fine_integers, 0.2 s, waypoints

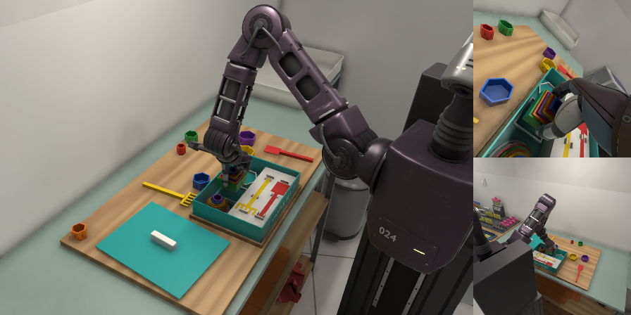R 87 -467 86, 0 0 -100, -97 -25 0, 56, tips 13 5 105, 20 73 105, 5 73 105, -8 34 48, -18 34 44. Base. Camera 745 107 773, -62 -53 -58, -67 74 5
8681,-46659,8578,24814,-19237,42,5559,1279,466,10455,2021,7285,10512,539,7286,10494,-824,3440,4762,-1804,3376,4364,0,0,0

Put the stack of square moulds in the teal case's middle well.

8713,-46668,7031,24812,-19233,39,4183,1283,1704,10447,1915,6617,10504,525,6723,10426,-836,3411,4813,-1772,3380,4365,2,-5,2
